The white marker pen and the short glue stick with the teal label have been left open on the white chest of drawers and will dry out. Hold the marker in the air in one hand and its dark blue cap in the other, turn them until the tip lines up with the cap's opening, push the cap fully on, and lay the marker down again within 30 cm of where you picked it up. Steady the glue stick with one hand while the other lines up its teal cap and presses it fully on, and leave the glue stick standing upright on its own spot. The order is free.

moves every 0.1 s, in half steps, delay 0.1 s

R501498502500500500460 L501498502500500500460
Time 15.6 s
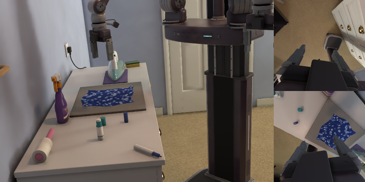C518 R453591641501600500427500568094e494486671 L601575549500600499427501569094e605470599

R507500493499502503460 L481502500500496500460
R518504479496504505470 L449508494501488502460
R526510467492508510500 L420514489500480504477
R531512459491510513500 L401520484500472504500
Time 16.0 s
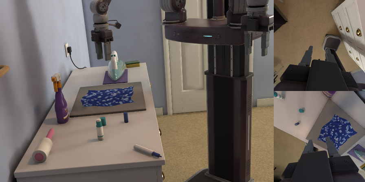C518 R456592637497600498429499570046e497486670 L592576547499600500422500563033e601471596

R533512458491512515500 L391524484500468504500
R532512461491512515500 L389526485500466507500
R531510462489512516500 L389526485501464509500
R529510468488512515500 L392526485501462509500
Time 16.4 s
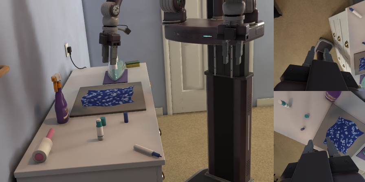C518 R462595629485599493435496576046e503485666 L569582543496600500409496542033e590478590

R526510467488514515500 L393528484500460507500
R526512467491514515500 L396530485500460507500
R525512468491512515500 L399530485501460509500
R526512470488512515500 L403530485499460510500
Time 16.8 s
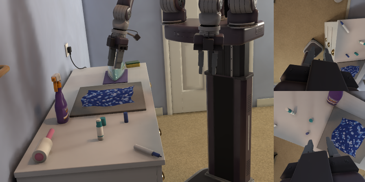C518 R467598621473596488443495582046e509487663 L548588539492600499401492515033e578487586

R524512471488512515500 L409530486498460508500
R524512471488512515500 L412530487500460507500
R522512475491514515500 L414530488501460509500
R522514475491514515500 L414532488499460510500
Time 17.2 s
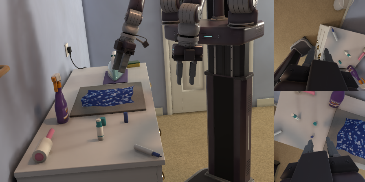C518 R472601615462591484452495587046e516494663 L529594536488599497402488486033e568497583

R519514474489512516500 L419534487498462508500
R519516474488512515500 L420536486500460507500
R517516475488512515500 L426536487500460507500
R516518476491512515500 L429538488500460507500
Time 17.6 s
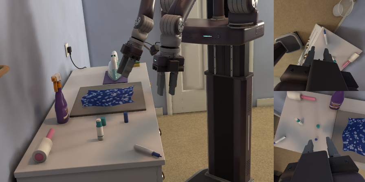C518 R476604609451585482460497592046e522503663 L512602533485599494410484459033e559510582

R514520477491512515500 L434540489499460510500
R512524478490512514500 L443542488499462510500
R509524480490512514500e510536475 L455542493500466507500
R505524485491510513500 L470538493499470506500
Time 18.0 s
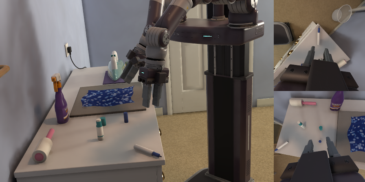C518 R478610605440578482469499595046e526512659 L500611531482598490425480437033e553525582

R502516492 L485526495499480506500
R502506499498502504500 L496510500
hold
hold
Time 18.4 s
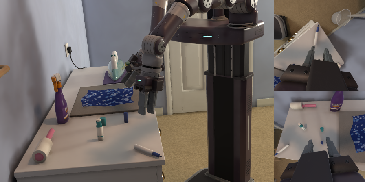C518 R478612603437575482472500596046e527515658 L498614530481597488432478430033e552529582

hold
hold
hold
R500498504
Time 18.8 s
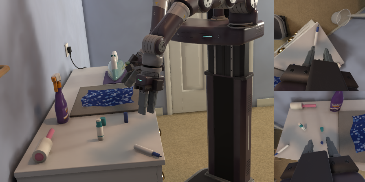C518 R478612603437575481472500596046e527515658 L498614530481597488432478430033e552529582

L502496503
hold
hold
hold
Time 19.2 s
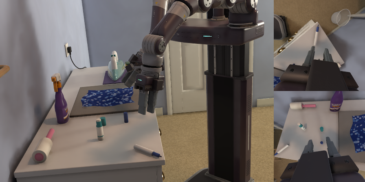C518 R478612603437575481472500596046e527515658 L498614530481597488432478430033e552528582

L501500502
R501508502e497506495 L502508503e498514501
R501522502e497522495 L502522503e498528501
R501538502e498540497 L502538503e497542499
R501544502e498544497 L501544502e497548499
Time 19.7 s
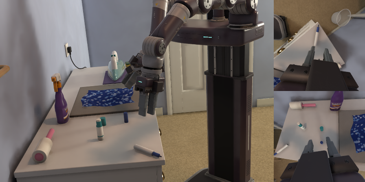C518 R478615603437575481472500596046e527520657 L498618530481597488432478430033e552533582

R501542502e498542497 L501542502e499546498
R501532502e497534499 L501530502e500538500
R502532503e498536501 L502530503e500538500
R500538504e497542499 L502538503e500546500
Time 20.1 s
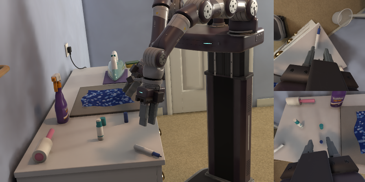C518 R478624603437575481472500596046e527527657 L498626530481597488432478430033e552541582

R500542504e497544499 L502542503e497550499
R500538500e499540498 L501538502e498546501
R501538502e499540498 L501536502e500544500
R501532502e498536501 L501530502e500540500
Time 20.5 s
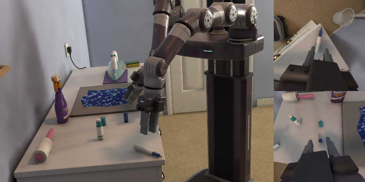C518 R478632603437575481472500596046e527536657 L498635530481597488432478430033e552550582

R501518502e499524503 L502518503e500526500
hold
hold
hold
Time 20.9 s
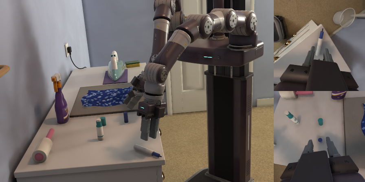C518 R478636603437575481472500596046e527539657 L498638530481597488432478430033e552552582

hold
R498502501 L500502500
R491522501e489514486 L500520496
R483544499500498500500 L496540490499498498500
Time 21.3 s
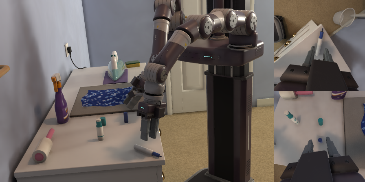C518 R477638603437575481472500596046e526540656 L498640529481597488432478430033e552555581

R480550498 L496546490
R482542497 L495538496
R487532499 L497530499
R493524500 L499524503
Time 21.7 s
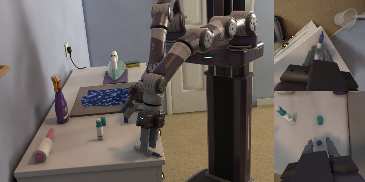C518 R473647602437575481471499596046e523548653 L497649527482598488432479430033e552568581

R498514501 L501514502
hold
R501500502
L502498503
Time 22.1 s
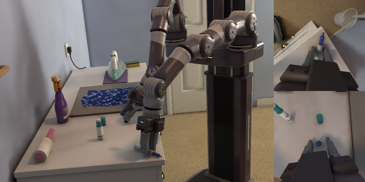C518 R473649602437575481471500596046e523550653 L497651527482598488432479430033e552571581

hold
hold
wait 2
L503498505
hold
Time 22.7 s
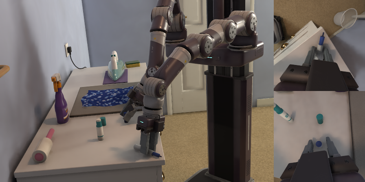C518 R473649602437575481471500596046e523550653 L497651527482598488432478430033e552570581

hold
hold
R499498503500500500460 L503498505500500500468
R499498503500500500460
